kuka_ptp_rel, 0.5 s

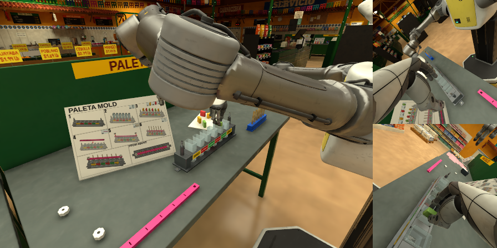R joints 73 46 -66 111 95 -56 -18, 570 -2 920, 0 1 -100, -5 100 1, 12, tips 16 33 134, 25 62 136, 7 60 136, -11 44 64. L joints 95 81 -74 94 142 -86 -66, 569 317 1122, 0 0 -100, 22 97 0, 64, tips 12 -10 134, 26 -91 135, 7 -91 135, -11 -44 71. Torso joints 661. Base. Camera 122 742 1328, 60 -67 -44, -75 -67 -1

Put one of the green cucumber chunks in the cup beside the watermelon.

R: PTP_REL {A1 0.11, A2 -0.06, A3 0.02, A4 -0.05, A5 0.06, A6 -0.04, A7 0.05}
R: GRIP(13.9)
R: SET_thumb({thumb_x -0.7, thumb_y -9.1, thumb_z 1.8})
R: SET_index({index_x 0.4, index_y 4.7, index_z 1.0})
R: SET_middle({middle_x 0.3, middle_y 5.6, middle_z 2.0})
R: SET_ring({ring_x 0.0, ring_y -0.8, ring_z -0.1})
L: GRIP(65.0)
